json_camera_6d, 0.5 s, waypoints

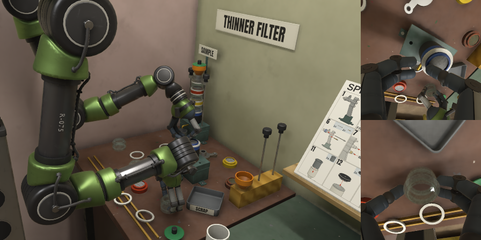R -36 266 1037, -5 91 42, 40 40 -82, 49, tips 0 -33 131, 12 33 132, -12 33 132. L 16 71 1188, 6 94 35, 83 14 -53, 14, tips 0 16 130, 12 -15 131, -12 -15 130. Base. Camera 695, 5 -91 -42
{"right": {"position": [-0.036, 0.266, 1.037], "rotation": [0.915, -0.126, 0.383, 0.400, 0.403, -0.823], "gripper": 0.049, "thumb": [0.000, -0.033, 0.131], "index": [0.012, 0.033, 0.132], "middle": [-0.012, 0.033, 0.132]}, "left": {"position": [0.016, 0.071, 1.188], "rotation": [0.549, -0.322, 0.771, 0.834, 0.143, -0.533], "gripper": 0.014, "thumb": [0.000, 0.016, 0.130], "index": [0.012, -0.015, 0.131], "middle": [-0.012, -0.015, 0.130]}, "base": [0.000, 0.000, 0.000]}

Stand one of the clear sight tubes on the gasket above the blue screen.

{"right": {"position": [-0.036, 0.265, 1.037], "rotation": [0.910, -0.128, 0.394, 0.410, 0.403, -0.818], "gripper": 0.034, "thumb": [0.000, -0.028, 0.130], "index": [0.012, 0.028, 0.130], "middle": [-0.012, 0.029, 0.131]}, "left": {"position": [0.018, 0.051, 1.179], "rotation": [0.549, -0.322, 0.772, 0.834, 0.144, -0.533], "gripper": 0.014, "thumb": [0.000, 0.017, 0.130], "index": [0.012, -0.015, 0.131], "middle": [-0.012, -0.015, 0.130]}, "base": [0.000, 0.000, 0.000]}
